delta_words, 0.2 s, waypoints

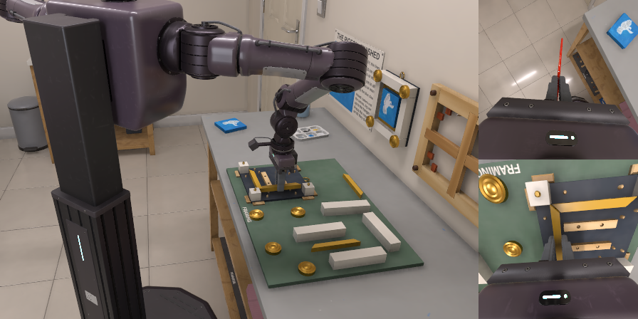R 131 681 1102, 0 100 0, -20 0 98, 13. L -366 528 1539, 16 91 39, 92 0 -39, 3. Base. Camera 725, 0 47 88, 100 -1 0

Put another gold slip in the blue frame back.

R down 3 away 1 tipaway 0 close 13 L right 0 close 3
